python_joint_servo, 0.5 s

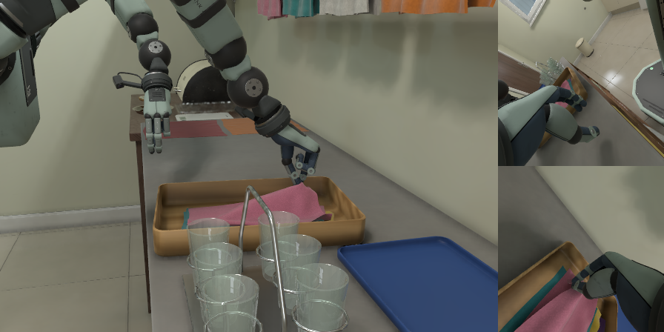R joints 128 0 21 99 26 7 10, 578 -131 59, 0 0 -100, 99 -14 0, 0, tips 10 36 103, 14 42 105, 5 38 53, -8 36 47. L joints 140 30 24 131 0 -18 -95, 344 87 94, 1 -1 -100, 10 99 -1, 40, tips 13 -13 104, 20 -66 106, 5 -66 105, -8 -34 56. Torso joints 674. Base. Camera 245 -889 342, 29 91 -29, 95 -30 0
right.servo_j([2.241, 0.002, 0.364, 1.736, 0.452, 0.119, 0.174])
right.gripper.move(0.000)
right.move_thumb(0.010, 0.036, 0.103)
right.move_index(0.014, 0.042, 0.105)
right.move_middle(0.005, 0.038, 0.053)
right.move_ring(-0.008, 0.036, 0.047)
left.servo_j([2.445, 0.529, 0.412, 2.293, 0.007, -0.316, -1.650])
left.gripper.move(0.040)
left.move_thumb(0.013, -0.013, 0.104)
left.move_index(0.020, -0.066, 0.106)
left.move_middle(0.005, -0.066, 0.105)
left.move_ring(-0.008, -0.034, 0.056)
torso.move(0.674)
base.move(0.000, 0.000, 0.000)

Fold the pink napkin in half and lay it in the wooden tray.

right.servo_j([2.265, 0.040, 0.338, 1.734, 0.448, 0.093, 0.160])
right.move_thumb(0.017, 0.063, 0.088)
right.move_index(0.020, 0.015, 0.088)
left.move_index(0.020, -0.066, 0.105)
left.move_middle(0.005, -0.065, 0.105)
left.move_ring(-0.008, -0.034, 0.055)
